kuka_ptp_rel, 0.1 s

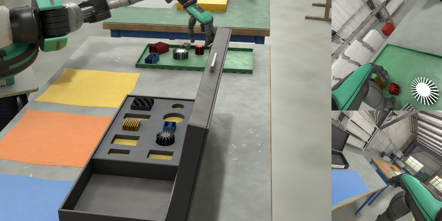R joints 20 111 41 126 87 -68 53, 498 -250 316, 43 0 -90, 90 0 43, 96, tips 15 -12 123, 21 106 124, 4 106 125, -13 107 122, -28 104 102. L joints 119 141 -79 83 95 -74 -27, 112 759 57, -1 -1 -100, -84 -55 1, 48, tips 15 -15 125, 24 -78 125, 7 -78 126, -10 -40 66, -21 -39 60. Torso joints 120. Base. Camera 1809 -104 719, -82 35 -45, 39 92 -1

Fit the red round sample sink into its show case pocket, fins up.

L: PTP_REL {A1 0.19, A2 -0.15, A3 -0.31, A4 -0.33, A5 0.11, A6 0.06, A7 -0.61}
L: GRIP(48.6)
